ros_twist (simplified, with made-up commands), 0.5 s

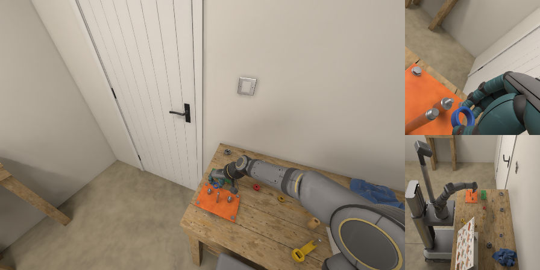R 385 278 77, 1 0 -100, 18 98 0, 20, tips 14 22 105, 20 56 105, 5 55 104. Base. Camera 19 193 644, 74 31 -60, 39 -92 0

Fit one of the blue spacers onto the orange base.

twist: {linear: {x: -0.037, y: 0.041, z: -0.007}, angular: {x: -0.01, y: 0.00, z: 0.24}}
gripper: {position: 0.006}
thumb: {thumb_x: 0.000, thumb_y: 0.000, thumb_z: 0.000}
index: {index_x: 0.000, index_y: 0.000, index_z: 0.000}
middle: {middle_x: 0.000, middle_y: 0.000, middle_z: 0.000}
cmd_vel: {linear: {x: 0.000, y: 0.000}, angular: {z: 0.000}}
